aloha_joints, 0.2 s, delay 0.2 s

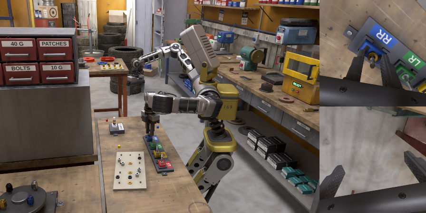R joints -41 136 26 87 -53 70 -114, 478 -355 131, 0 0 -100, 75 66 0, 110. L joints 105 36 -109 120 -84 76 -59, 355 107 55, 0 0 -100, -63 77 0, 29. Torso joints 397. Base. Camera 307 1503 757, 0 -93 -36, -100 -1 4
[1.841, 0.623, -1.894, 2.097, -1.458, 1.324, -1.033, 0.27, -0.721, 2.381, 0.454, 1.513, -0.928, 1.227, -1.997, 1.00, 0.397, 0.000, 0.000, 0.000]

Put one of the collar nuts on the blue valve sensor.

[1.930, 0.647, -1.807, 2.083, -1.328, 1.423, -1.060, 0.27, -0.721, 2.381, 0.454, 1.513, -0.928, 1.228, -1.996, 1.00, 0.397, 0.000, 0.000, 0.000]
